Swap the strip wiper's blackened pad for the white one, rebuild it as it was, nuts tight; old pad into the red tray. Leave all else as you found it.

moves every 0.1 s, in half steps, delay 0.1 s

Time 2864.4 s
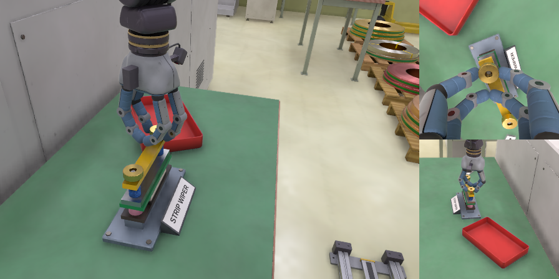C533 R481577372500600500589500454024t519480646i518520646m482507642r482493642e537456321

R514500498502402500500
R516500500502388500500
R517500504502382500500
R515498508500380500500
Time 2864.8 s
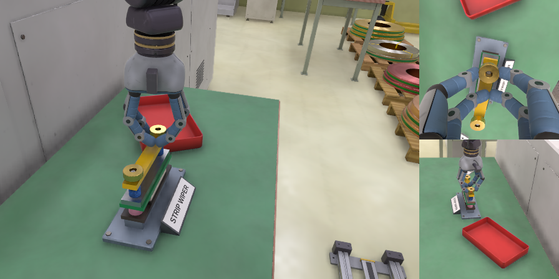C533 R484576371500600500597500524024t519480646i518520647m482507642r482493642e539455321

R513498511500380500500t499510497i500484494m500499500r500501500
R512500513500380502500m500500501r500500501
R510500515502380502500t499509497m500501500r500499500
R508500515502380500500t499508497i501485495m500501500r500499500
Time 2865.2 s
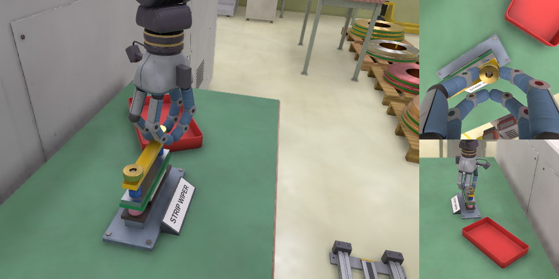C533 R487576373500600500557500582024t519480646i518521647m482507642r482493642e540455322

R502500518502382500500t499507498i501487496m500502501r500498501
R498500518500382500500i501487496m500503501r500498501
R498500516500380500500t499508497m500501500
R492500515502380500500i501487496
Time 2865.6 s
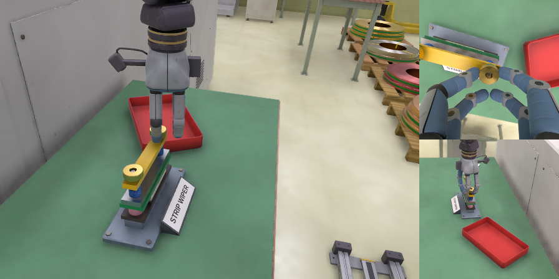C533 R488576377500600500468500595025t519480647i518520647m482509643r482491643e540456324

R489500513502380500500
R485500510500382500500i501486495r500501499
R483500506500382500500t500510497i501484495m500498500r500503499
R483500506502380500500i501483494m500497499r500503498
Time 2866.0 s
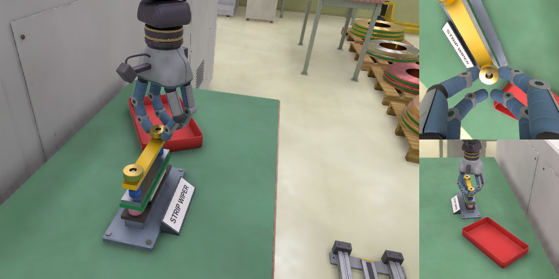C533 R485576379500600500409500541024t519480646i518520647m482509643r482491643e538457325

R482500502502380500500t499511496m500496498r500504498
R482500500502380502500i501484494m500498499r500502499
R484500498500382502500t498510496i501487495m500501500r500499500
R485500492500382500500t499510497i501487496m500501501r500499501
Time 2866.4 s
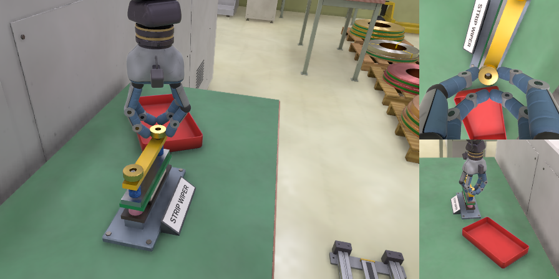C533 R482576379500600500408500460023t519480646i518519646m482507642r482493642e536458326

R485498490502380500500i501487496
R488500485502380500500t500511497i501485495m500499500r500501500
R492498485502380502500i501485494
R496500482500382502500t499510497i501487496m500500499r500500499
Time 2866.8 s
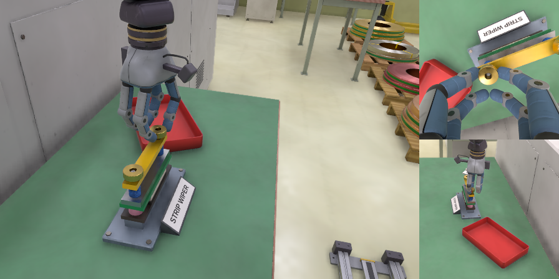C533 R479576377500600500467500405024t519480647i518519647m482508643r482492643e535458324

R502500482500382500500t499509497i501488496m500502501r500498501
R498500484500394500500t499508497i502491497m500504501r500496501
R503500488500414500500t499507498i502491498m500504502r500496502
R505500491500444500500i502491497
